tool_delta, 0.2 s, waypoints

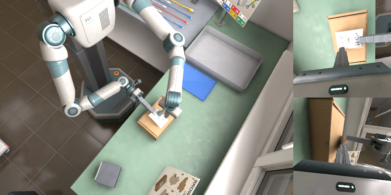R 82 1185 438, 73 26 -64, 19 -97 -17, 0. L 168 1176 405, 0 100 0, -75 0 66, 0. Base. Camera 2123, 3 91 41, 100 -4 0

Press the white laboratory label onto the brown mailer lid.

R500486501500500500500 L531499534499500500501 B500499500
